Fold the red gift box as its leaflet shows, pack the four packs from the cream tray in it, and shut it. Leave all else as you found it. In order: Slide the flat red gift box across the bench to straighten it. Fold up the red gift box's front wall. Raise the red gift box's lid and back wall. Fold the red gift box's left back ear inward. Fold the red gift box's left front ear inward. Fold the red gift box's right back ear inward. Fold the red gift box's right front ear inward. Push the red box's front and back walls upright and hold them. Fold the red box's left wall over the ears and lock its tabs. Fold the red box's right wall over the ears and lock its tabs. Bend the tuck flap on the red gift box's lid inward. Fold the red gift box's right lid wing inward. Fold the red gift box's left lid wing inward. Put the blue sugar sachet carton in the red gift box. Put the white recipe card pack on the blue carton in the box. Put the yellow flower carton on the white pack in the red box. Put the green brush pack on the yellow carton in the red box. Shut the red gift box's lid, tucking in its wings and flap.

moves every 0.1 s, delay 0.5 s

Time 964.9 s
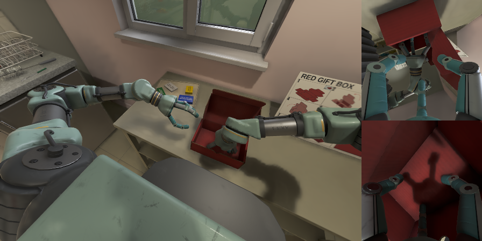C552 R547636327506595532482532407093t500449647i543530647m449533647e603547285 L506606341587543476521513597075t500546647i539477647m460477647e391568324 E527552

R546490438484510505500 L448509493517509539500
R559494440486512504500 L449508493518509539500
R566497442488514504500 L450508492518509539500
R569498443489513503500 L450508492518509539500
R569499444491511503500e546499422 L458507493515508532500
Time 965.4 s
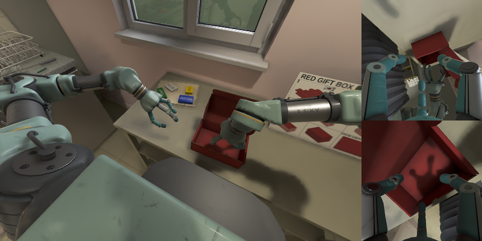C552 R548617317505597522479522405085t500450647i544525647m457526646e609534279 L484610340561576478528505596075t500546647i539477647m460477647e386558321 E527552

R569499444494508502500e541497415 L472504495510505522500
R569499444
R569499444
R558500452499501500500
R539500467
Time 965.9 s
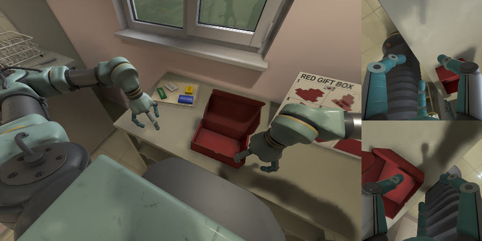C552 R571615295501600505463505407085t500450647i544525646m457525646e628533255 L463614338514599494538500592075t500546647i539477647m461477647e387555323 E527552

hold
hold
hold
hold
hold
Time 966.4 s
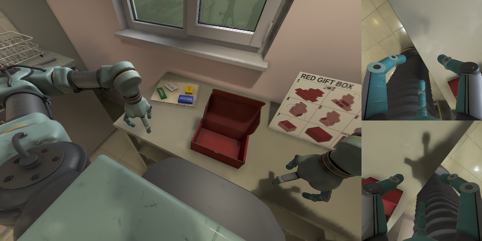C552 R594615277499600501458501409085t500449647i544525646m457525646e638534227 L457615338500600500541500591075t500546647i539477647m461477647e388555325 E527552

hold
L500499498
R501498498 L499499498
R501498498 L499500497
hold
